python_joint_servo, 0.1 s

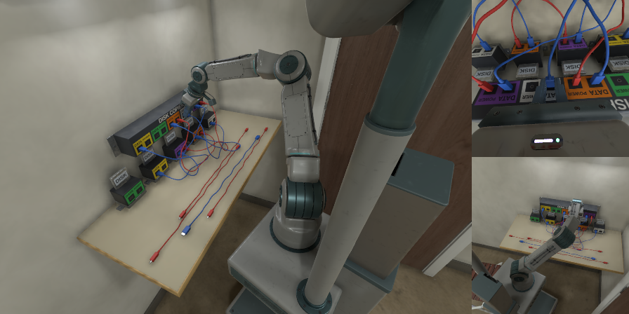R joints 57 43 68 87 -41 47 0, 687 -112 202, 49 13 -86, -26 97 -1, 16. Torso joints 472. Base. Camera -93 442 676, 52 -58 -62, -77 -64 -4
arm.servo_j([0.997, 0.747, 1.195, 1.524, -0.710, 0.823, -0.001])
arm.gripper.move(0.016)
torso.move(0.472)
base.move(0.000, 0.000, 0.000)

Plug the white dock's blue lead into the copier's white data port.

arm.servo_j([0.998, 0.745, 1.195, 1.528, -0.709, 0.821, 0.000])
arm.gripper.move(0.026)
